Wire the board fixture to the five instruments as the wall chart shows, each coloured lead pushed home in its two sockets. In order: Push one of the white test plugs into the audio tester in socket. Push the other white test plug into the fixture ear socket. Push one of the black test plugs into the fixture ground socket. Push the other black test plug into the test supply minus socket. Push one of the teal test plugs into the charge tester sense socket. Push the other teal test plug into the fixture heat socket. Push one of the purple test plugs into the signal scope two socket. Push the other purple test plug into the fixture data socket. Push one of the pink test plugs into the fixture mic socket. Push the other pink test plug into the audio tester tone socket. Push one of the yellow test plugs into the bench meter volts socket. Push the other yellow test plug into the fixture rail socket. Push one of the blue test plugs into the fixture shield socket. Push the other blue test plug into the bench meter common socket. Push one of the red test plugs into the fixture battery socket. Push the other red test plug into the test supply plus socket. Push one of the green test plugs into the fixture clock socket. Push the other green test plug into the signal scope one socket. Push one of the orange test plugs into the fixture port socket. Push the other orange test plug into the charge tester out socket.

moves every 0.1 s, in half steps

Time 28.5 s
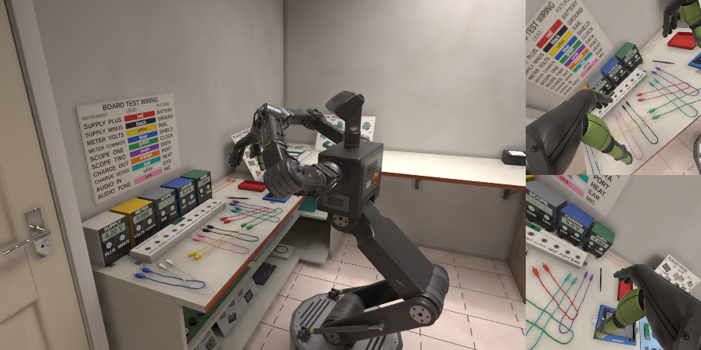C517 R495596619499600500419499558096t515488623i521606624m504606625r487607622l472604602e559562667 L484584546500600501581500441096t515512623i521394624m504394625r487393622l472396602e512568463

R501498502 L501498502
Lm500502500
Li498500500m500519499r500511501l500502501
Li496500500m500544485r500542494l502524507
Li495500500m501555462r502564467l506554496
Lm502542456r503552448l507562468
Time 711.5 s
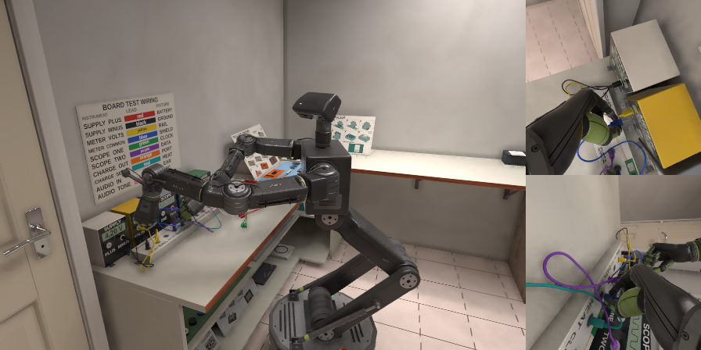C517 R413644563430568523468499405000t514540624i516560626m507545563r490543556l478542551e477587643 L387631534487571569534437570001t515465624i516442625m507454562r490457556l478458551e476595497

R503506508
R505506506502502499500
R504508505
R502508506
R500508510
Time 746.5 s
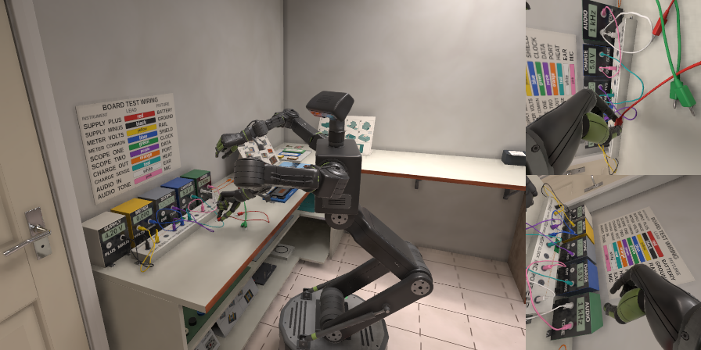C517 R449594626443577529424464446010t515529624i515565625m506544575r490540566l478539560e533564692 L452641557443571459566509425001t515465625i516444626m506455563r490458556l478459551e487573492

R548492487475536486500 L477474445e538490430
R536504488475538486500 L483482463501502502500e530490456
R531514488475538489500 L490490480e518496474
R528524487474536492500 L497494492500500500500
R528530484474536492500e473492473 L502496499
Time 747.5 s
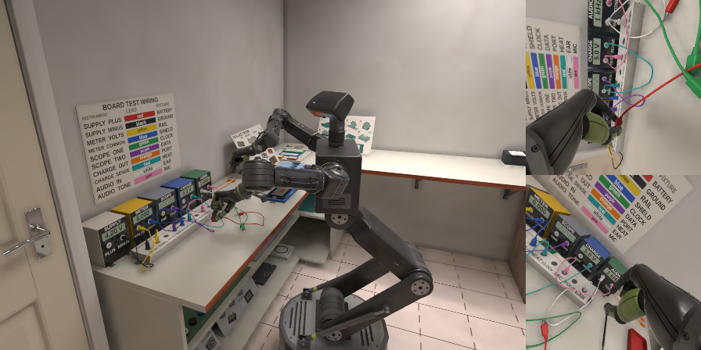C517 R467611616471595511409469527010t515529624i515565625m506544575r490540566l478539560e520562679 L448638550443571460565510425001t515465625i516444626m506455563r490458556l478459551e494572481

R529552482472536498500
R527552483470536500500
R525552484470536500500
R524554485470536500500e472536478
R522554486470534502500
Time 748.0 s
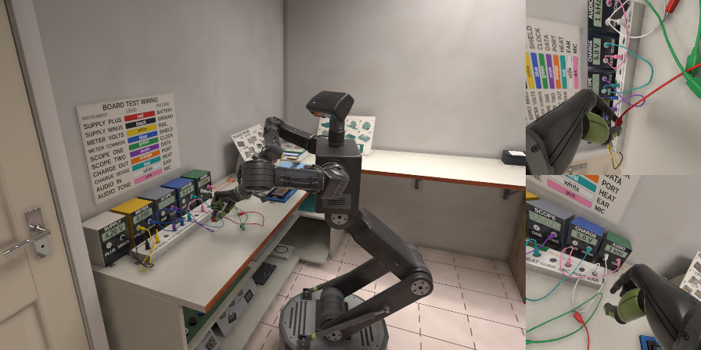C517 R473625612472596495423481560010t515529624i515565625m506544575r490540566l478539560e511572673 L448638550443571460565510425001t515465625i516444626m506455563r490458556l478459551e494572481

R522552489468534504500
R520556490470532502500
R517562490473528500500
R514558492481520501500e488548494
R511548495491508502500e492532496
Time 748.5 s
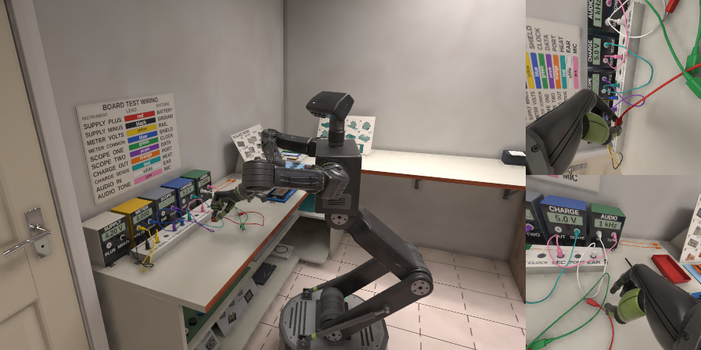C517 R477643608466592479443498582010t515529624i515565625m506544575r490540566l478539560e507586671 L448638550443571459565510425001t515465625i516444626m506455563r490458556l478459551e494572481

R508530497e496518498
R504512499
R501502502500500500500
hold
hold
R503498500
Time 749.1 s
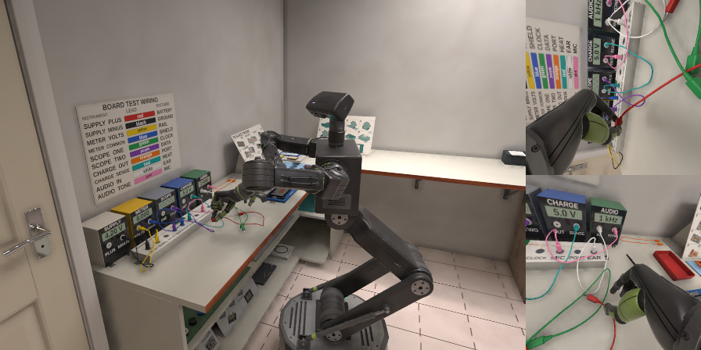C517 R478646608466591478443498582010t515529624i515565625m506544575r490540566l478539560e506589670 L448638550443571460565510425001t515465625i516444626m506455563r490458556l478459551e494572481

hold
hold
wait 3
R501498504 L502498503
hold
hold
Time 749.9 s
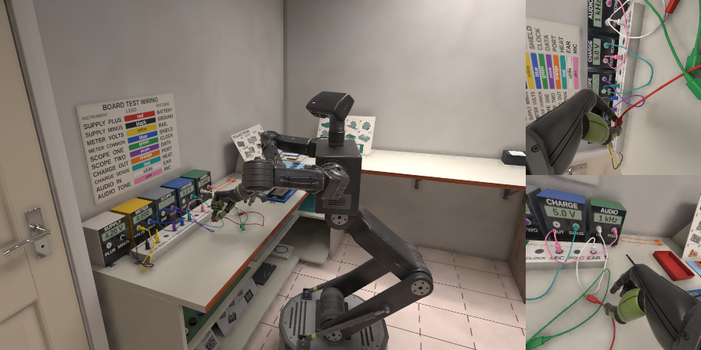C517 R478646608466591478443498582010t515529624i515565625m506544575r490540566l478539560e506589671 L448638550443571460565510425001t515465625i516444626m506455563r490458556l478459551e493572481

hold
R500496497498492501500
R500494493497480500500
R499492488496470501500
R497492482494462502500e522486533
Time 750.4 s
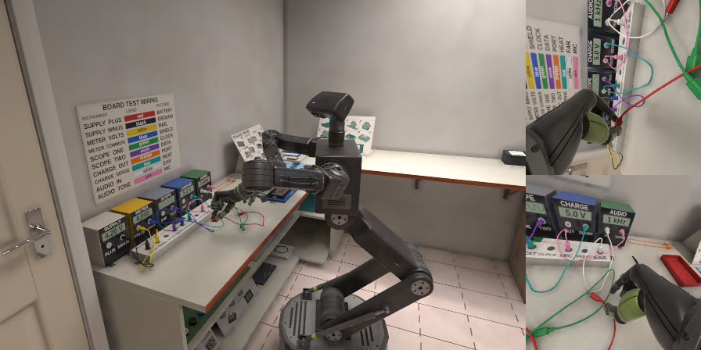C517 R477645606468591474435499576010t515529624i515565625m506544575r490540566l478539560e508588674 L448638550443571460565510425001t515465625i516444626m506455563r490458556l478459551e493572481

R497492475494458502500
R495492469494458502500
R492496466493458500500
R493498463493458500500
R493498460494458502500
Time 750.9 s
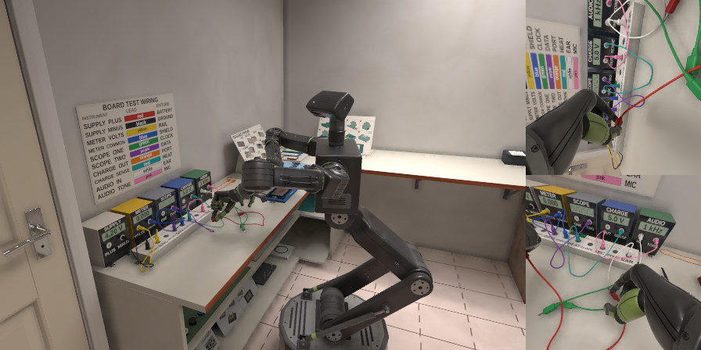C517 R476644597483589458409502541010t515529624i515565625m506544575r490540566l478539560e513587681 L448638550442571460565510425001t515465625i516444626m506455563r490458556l478459551e493572481

R491498457494458502500e506498508
R491500457493458500500e503498500
R492500456493458500500
R492500456493458500500
R492502456493458500500
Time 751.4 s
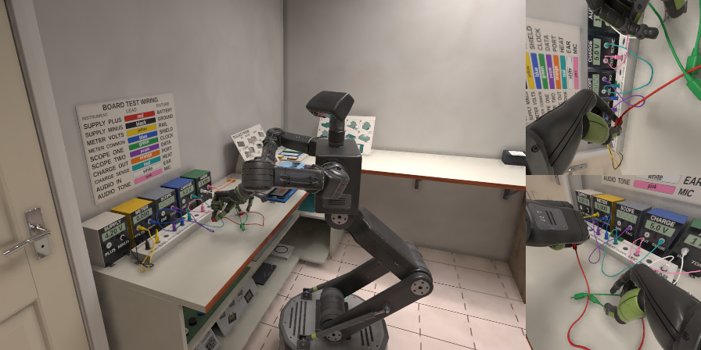C517 R473644584501587450400502502010t515529624i515565625m506544575r490540566l478539560e514587681 L448638550442571460565510425001t515465625i516444626m506455563r490458556l478459551e493572481

R492504456494458502500e488492484
R494506458494458502500e484482475
R495506459493460500500
R494504462493466500500
R496504468496480501500
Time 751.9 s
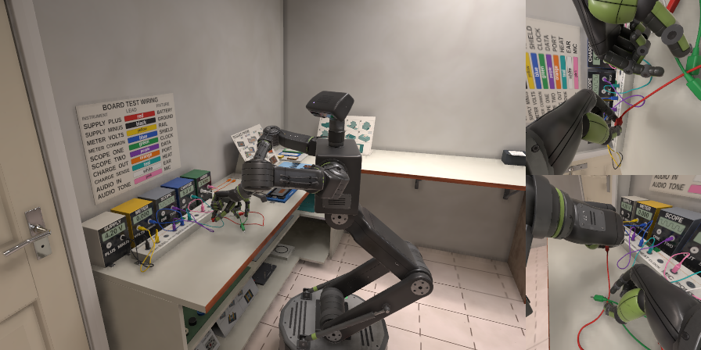C517 R472646573520584449407501464010t515529624i515565625m506544575r490540566l478539560e509583674 L448638550443571460565510425001t515465625i516444626m506455563r490458556l478459551e493572481

R498504474
R501502484
R502500496
hold
hold
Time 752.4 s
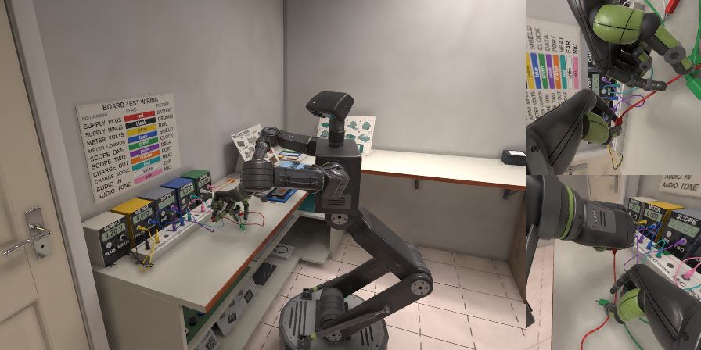C517 R472647569521584450408500461010t515529624i515565625m506544575r490540566l478539560e507584671 L448638550443571460565510425001t515465625i516444626m506455563r490458556l478459551e493572481

hold
hold
R503504498
R504512495
R506520491
R507524490501500502500
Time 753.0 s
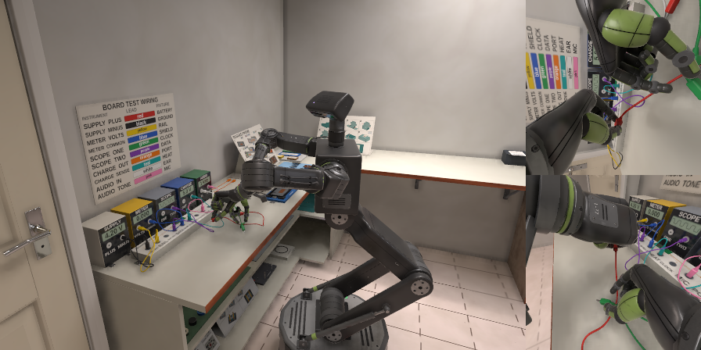C517 R472650568521584449408500461010t515529624i515565625m506544575r490540566l478539560e506587671 L448638550443571460565510425001t515465625i516444626m506455563r490458556l478459551e493572481

R507528490
R507526490
R505520494
R502512499
R501506502
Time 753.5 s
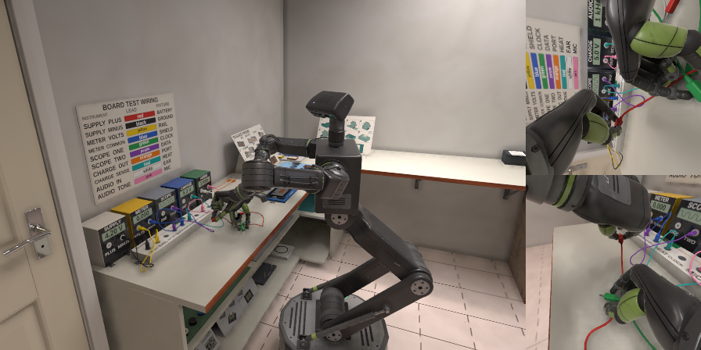C517 R473656565521584450408500461010t515529624i515565625m506544575r490540566l478539560e505593669 L448638550443571460565510425001t515465625i516444626m506455563r490458556l478459551e493572481

hold
hold
Rt500503500i501498500m500500499
Rt500509498i501492498m500500497r500500498l501500498
Rt501515496i502487496r500500497
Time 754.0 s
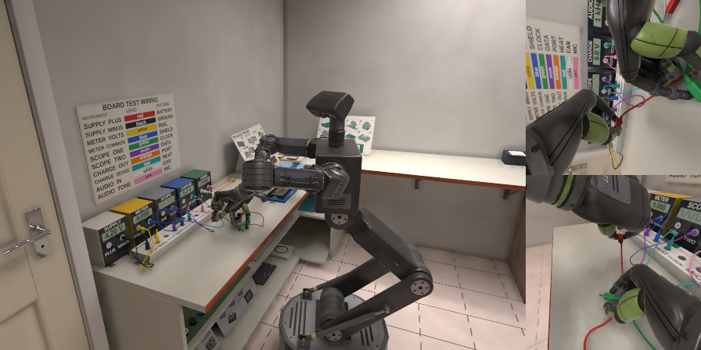C517 R473656565521584450408500461007t516531624i516562625m506544573r490540566l479539559e505594669 L448638550442571460565510425001t515465625i516444626m506455563r490458556l478459551e493572481

Rt501516495i502487495m500500497r500500497l501501497
Ri502490497m500500497r500500497
Rm500500497r500500497l501500497
Rm500500497r500500497l500500498
Ri501489496m500500497r500500497l500500498
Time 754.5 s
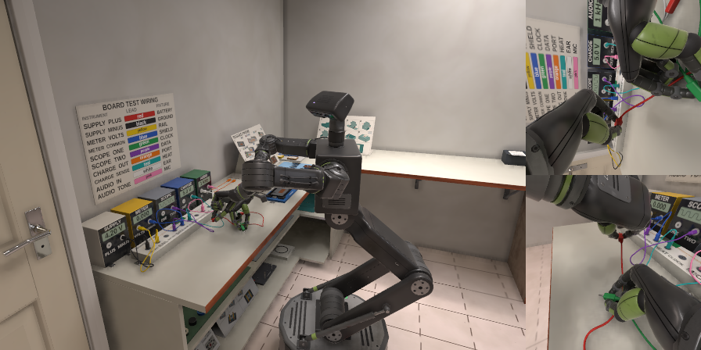C517 R473657565521584450408500461000t517536623i517558624m506544569r490540561l479539555e505594669 L448638550443571460565510425001t515465625i516444626m506455563r490458556l478459551e493572481

Rt500512496m500500497r500500497l500500498
hold
Rm500500497r500501498l500501498
hold
hold
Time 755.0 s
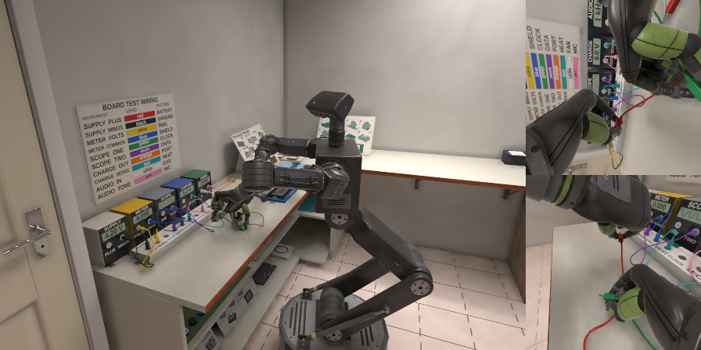C517 R473657565521584450408500461000t517536623i516558624m506544565r490541558l479540552e505594669 L448638550442571460565510425001t515465625i516444626m506455563r490458556l478459551e493572481

Rm500501498r500501499l500501499
hold
hold
Rr499501499
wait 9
R505482506e502478503
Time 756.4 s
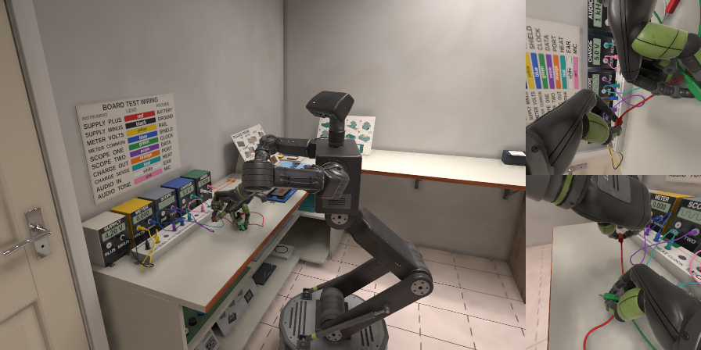C517 R473657565521584450408500461000t517536623i516558624m506545563r490542556l478542551e505594669 L448638550443571460565510425001t515465625i516444626m506455563r490458556l478459551e493572481

R508462514497498500500
R514444529494498499500t500507498i501494498r500501499
R521436546493498498500t499503500i500498500
R528440562495498496500m500500501r500501500
R531452569495498496500t500505499i501495499e554444557
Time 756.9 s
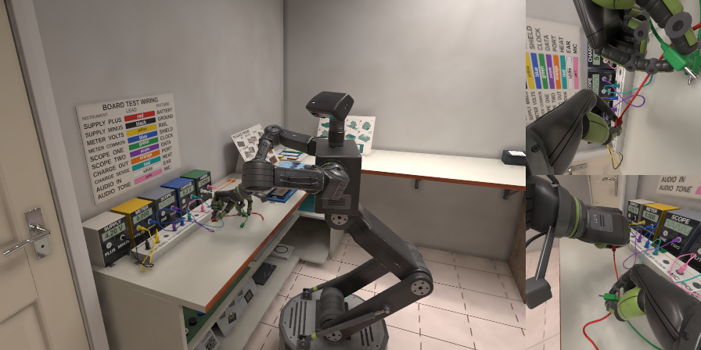C517 R477643575523582447408500460002t515536624i516560625m506545563r490543556l478542551e513581679 L448638550442571460565510425001t515465625i516444626m506455563r490458556l478459551e493572481

R534464574493498498500t501507498i501493498e561454557
R537474577t501510497i502490497
R536486580496498498500t501511496i502488496m500500499
R536494580495498496500t501513496i502487496
R535502578495498496500t501513495i502486495
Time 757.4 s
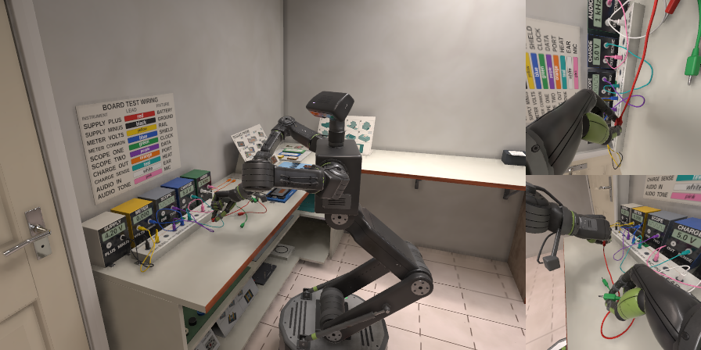C517 R487637596525578443409499460000t515537623i516559625m507545563r490543556l478542551e533575696 L448638550442571460565510425001t515465625i516444626m506455563r490458556l478459551e493572481

R535510578495498496500
R534520577495496496500t501514495
R533530575496496498500
R526542570496498498500t501511497i501488496r500500499
R521548562t501506498i501493498
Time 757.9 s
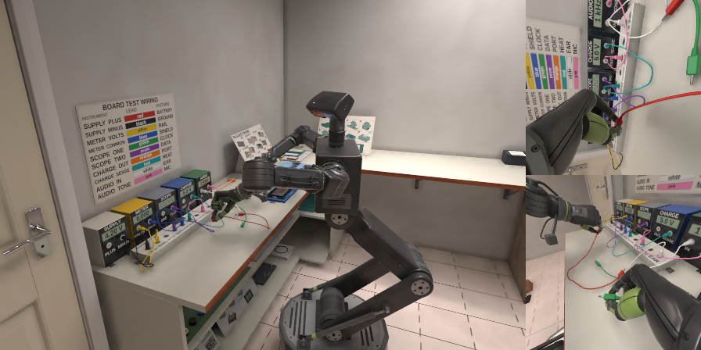C517 R495644617528575439409500458000t515537623i516558625m507545562r490543556l478542551e556591709 L448638551442571460565510425001t515465625i516444626m506455563r490458556l478459551e493572481

R514542539t501505499i501495499m500500501e532516506
R507530520r500500501
R502516506i501494498
Rm500500501
hold
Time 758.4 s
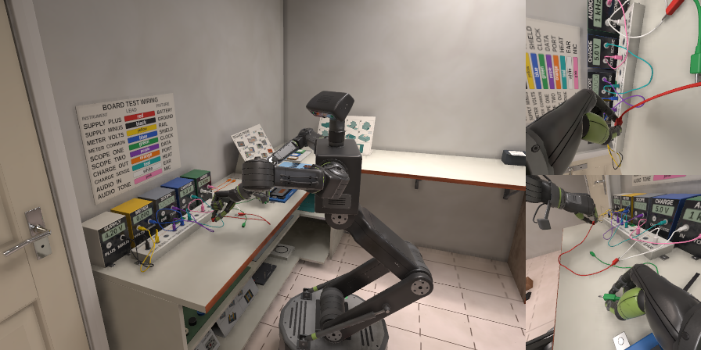C517 R497652623528574439409500458001t515536624i516559625m507545563r490543557l478541551e560594710 L448638551443571459565510425001t515465625i516444626m506455563r490458556l478459551e493572481

hold
hold
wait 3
R500498497
hold
hold
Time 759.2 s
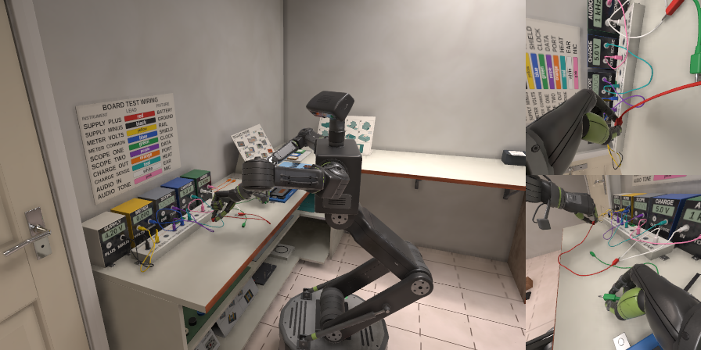C517 R497652623528575440409500458001t515536624i516559625m507545564r490543557l478541551e560594710 L448638551442571459565510425001t515465625i516444626m506455563r490458556l478459551e493572481

hold
R502506493
R501516487
R499518486
R500514490
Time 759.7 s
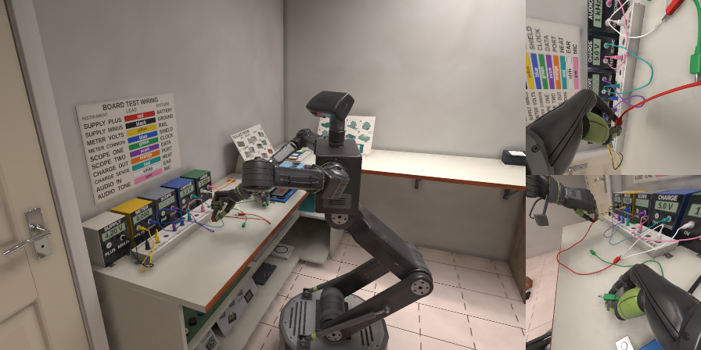C517 R497655621528575440409500458001t515536624i516559625m507545564r490543557l478541551e557594709 L448638551443571459565510425001t515465625i516444626m506455563r490458556l478459551e493572481

R501508494
R500502497498500501500
hold
hold
hold
R502500499
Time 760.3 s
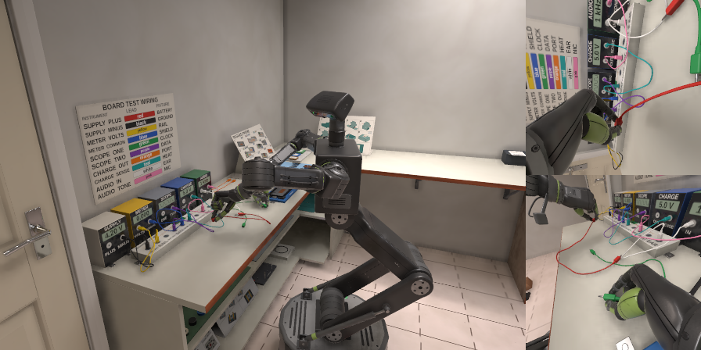C517 R497656620528574439409499458001t515536624i516559625m507545564r490543557l478541551e556595709 L448638551442571459565510425001t515465625i516444626m506455563r490458556l478459551e493572481

R502504499
R502508499
R502508499
R502498499t500507498i501493498
R503496498t499508498i501492498
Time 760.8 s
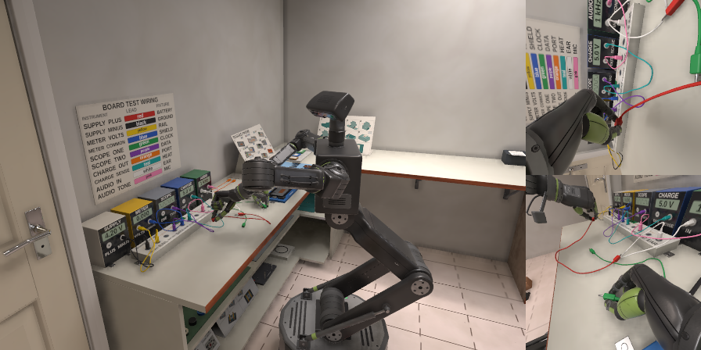C517 R496656620528574439409499458001t516536624i516559625m507545564r490543557l478541551e556596709 L448638551442571459565510425001t515465625i516444626m506455563r490458556l478459551e493572481

Rm500500499r500500499
hold
Rt500509497
hold
Rt500507498i501493498
Rm500500501
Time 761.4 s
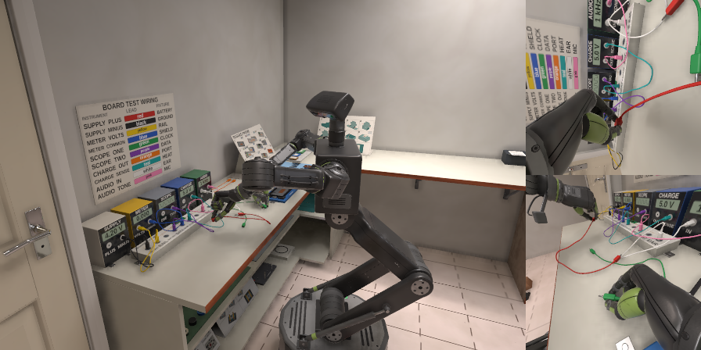C517 R497656620528574439409499458000t515536624i516559625m507545563r490543556l478541551e556596709 L448638551442571459565510425001t515465625i516444626m506455563r490458556l478459551e493572481

Rt500503499i500496499m500500502r500499502l500500501
Rt500497500i499502500m500499504r500498506l501498506
R502496499t500493500i499505500m500499509r500499506l501498505
Rt499493500i499506500m500499509r500499504l500499503
Rt500495500r500500502l500500502
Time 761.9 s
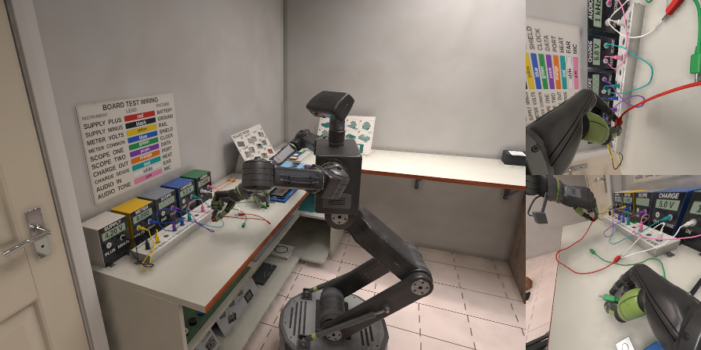C517 R497656620528574439409499458008t515531624i515563625m507543571r490541562l479540556e556596709 L448638551443571459565510425001t515465625i516444626m506455563r490458556l478459551e493572481

Ri500501500r500500502
Rr500500502
Rr500500502l500500502
hold
Rr500500502
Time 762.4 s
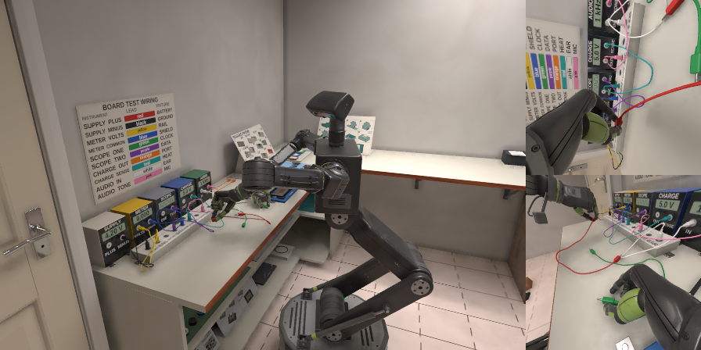C517 R497656620528574439409499458010t515529624i515565626m507543574r490541565l478539558e556596709 L448638551443571459565510425001t515465625i516444626m506455563r490458556l478459551e493572481

Rr500499501
hold
hold
R498478507
R493456515
R490432520502502499500 L500498503500502500500
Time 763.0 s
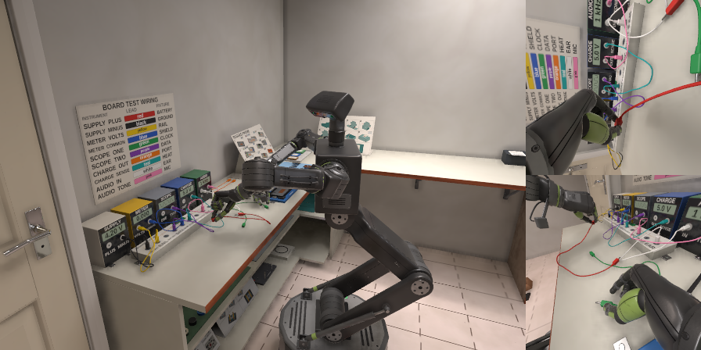C517 R496652622528574439409499458010t515529624i515565626m507543574r490540566l478540559e558594709 L448638551443571459565510425001t515465625i516444626m506455563r490458556l478459551e493572481

R487416522503506498500 L496498505
R486418518508516491500 L495496506500502500500
R489432508515526487500 L495496506502502499500
R491442502518532484500 L493498508502502499500
R492448496519536486500e491456494 L492498509500502500500
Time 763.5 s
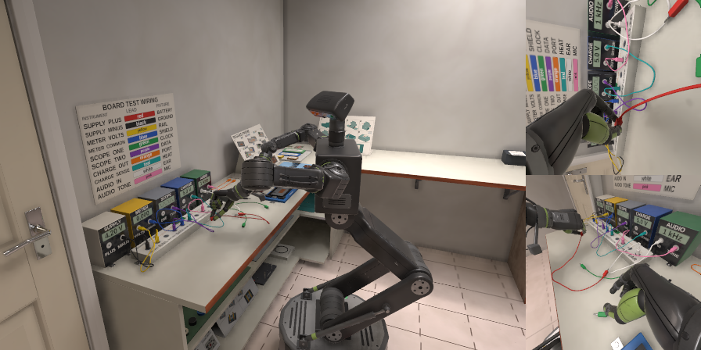C517 R492632626524578442404511476010t515529624i515565626m507543574r490540566l478540559e562587710 L447637553442572461564509423001t515465625i516444626m506455563r490458556l478459551e493572482

R494454492521536487500e484450492 L492498509500502500500
R495460489520536490500 L492498509500504500500
R496466488518538491500 L492498509
R498470487516536495500 L493498508
R498478491513528498500 L496498505502502499500
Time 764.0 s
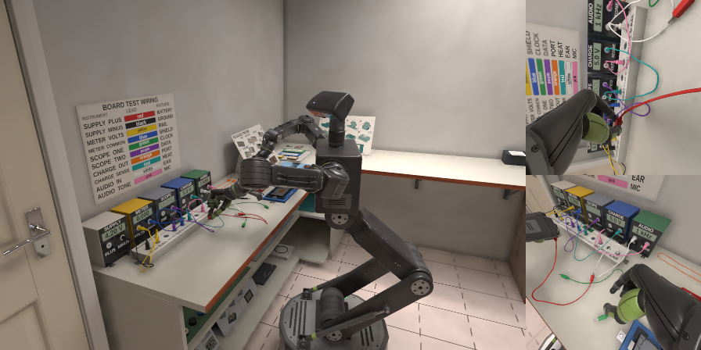C517 R490623625513585449403520510010t515529624i515565626m507543574r490540566l478540559e555574706 L444637555441571462562509422001t515465625i516444626m506455563r490458556l478459551e491572485

R501486494509518498500 L498498504
L500496503500500500500
hold
R502498499500500500500
hold
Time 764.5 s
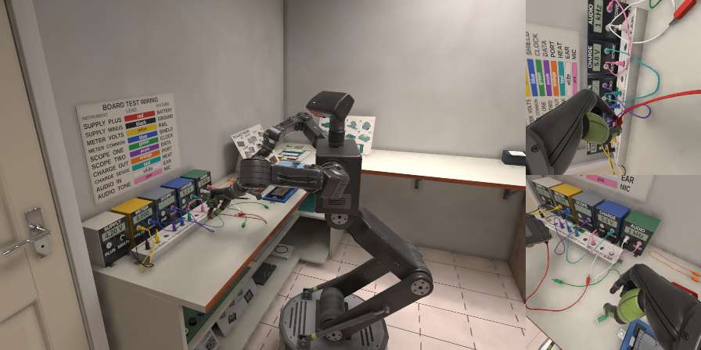C517 R490621624508588453404520522010t515529624i515565626m507543574r490540566l478540559e553571704 L443637556442572462562509422001t515465625i516444626m506455563r490458556l478459551e491571485

hold
R502498499
hold
L503498498
L502498496
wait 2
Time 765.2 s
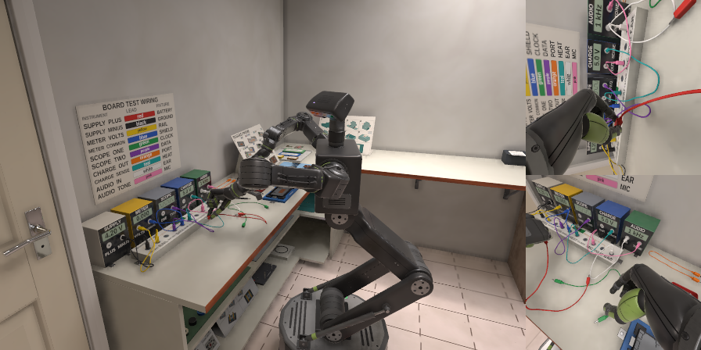C517 R490621624508588453404520522010t515529624i515565626m507543574r490540566l478540559e553571704 L443637556442572462562509422001t515465625i516444626m506455563r490458556l478459551e491571485

hold
B499503497
B495512486
B490525472
B486538458
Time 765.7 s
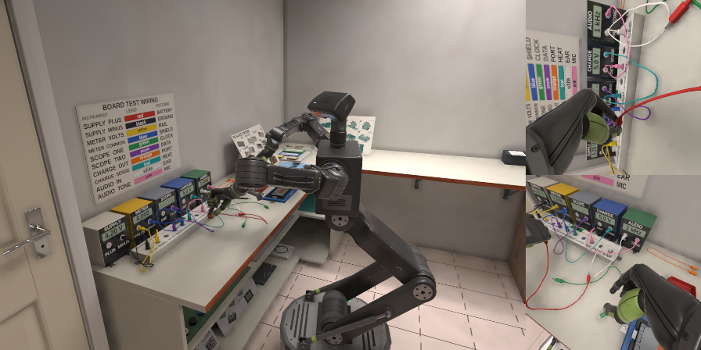C517 R494621622505588452406520527010t515529624i515565626m507543574r490540566l478540559e560571700 L444637557440572465557508418001t515465625i516444626m506455563r490458556l478459551e489571482

B483547448
B481553441
B480557437
B480556438
B481552442
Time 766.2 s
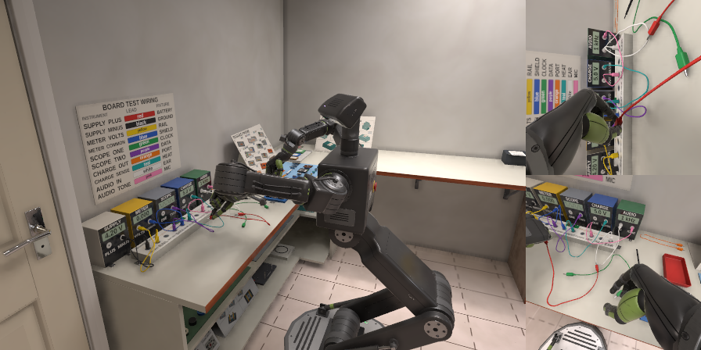C517 R509621608495588453413520546010t515529624i515565626m507543574r490540566l478540559e591571670 L446637555434572479539509408001t515465625i516444626m506455563r490458556l478459551e474571474

B484544450
B487534461
B491523474
B496510489
hold
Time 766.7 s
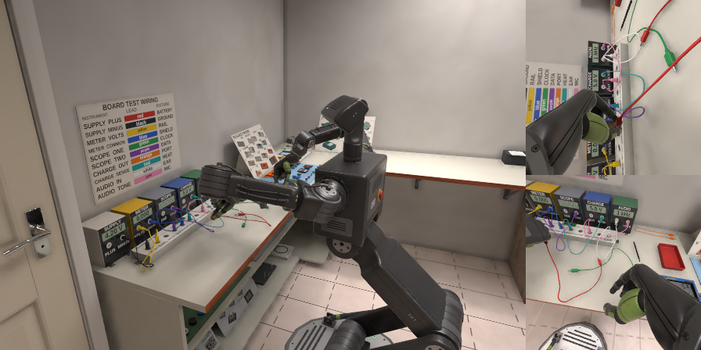C517 R516621599489588454420520557010t515529624i515565626m507543574r490540566l478540559e606571650 L448637554432572488527509404001t515465625i516444626m506455563r490458556l478459551e465571471

hold
hold
hold
hold
hold
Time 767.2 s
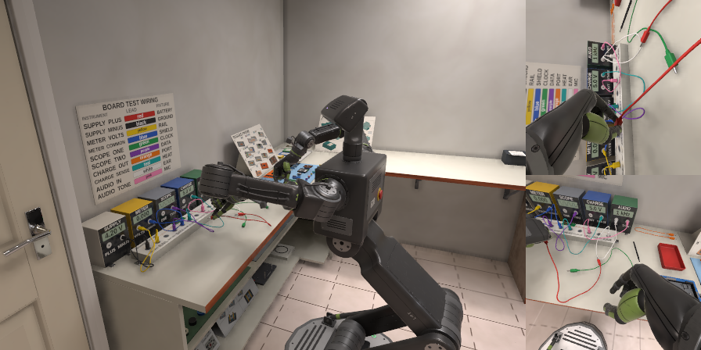C517 R516621600489588453420520556010t515529624i515565626m507543574r490540566l478540559e606571650 L448637555432572487527509404001t515465625i516444626m506455563r490458556l478459551e465571470

hold
hold
R489502498504508499500
R473506497509518498500
R455512496512528499500
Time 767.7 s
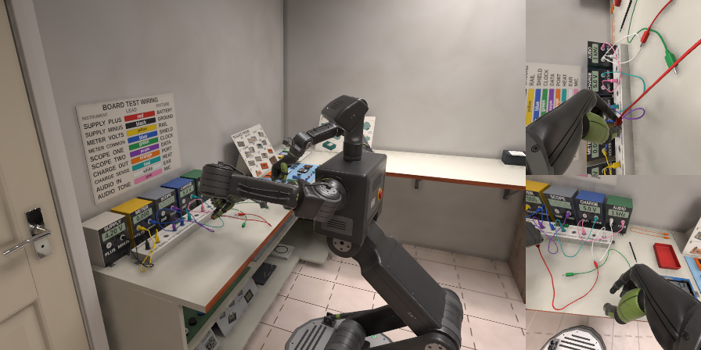C517 R512622600486590458426518564010t515529624i515565626m507543574r490540566l478540559e601568650 L448637555432572487527509404001t515465625i516444626m506455563r490458556l478459551e465571470

R440516497514538499500
R434520498516542501500
R433524497514542502500
R436528497512542506500e392482458
R439530498512540509500e399490453
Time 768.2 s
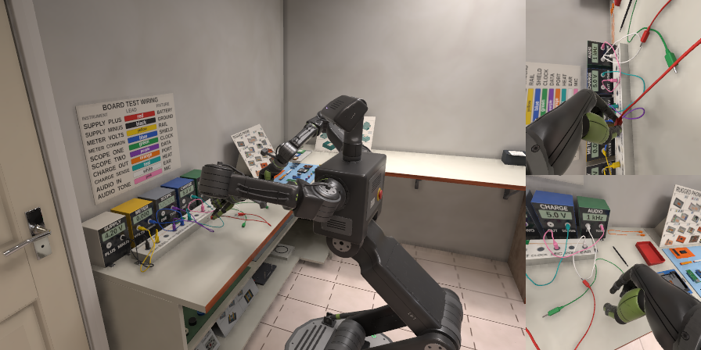C517 R495629601473593476453509588010t515529624i515565626m507543574r490540566l478540559e572560641 L447637555432572487527509404001t515465625i516444626m506455563r490458556l478459551e465571470

R446532497512540509500
R453538497512542509500
R459546498509540508500
R467552499506534508500
R480548500502520506500
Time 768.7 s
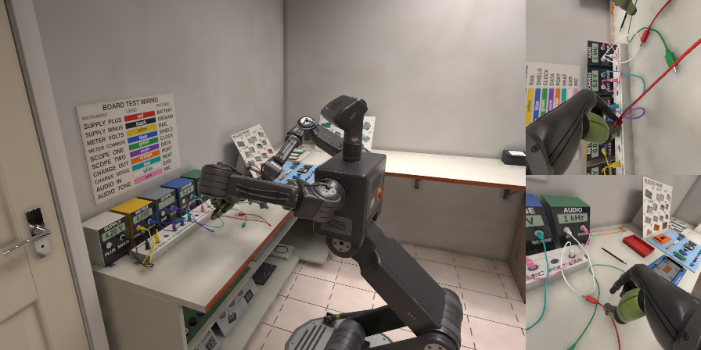C517 R480642601460592497489498599010t515529624i515565626m507543574r490540566l478540559e548566629 L447637555432572487527509404001t515465625i516444626m506455563r490458556l478459551e465571470

R493536500e480544500
R500518500e494534509
hold
hold
hold
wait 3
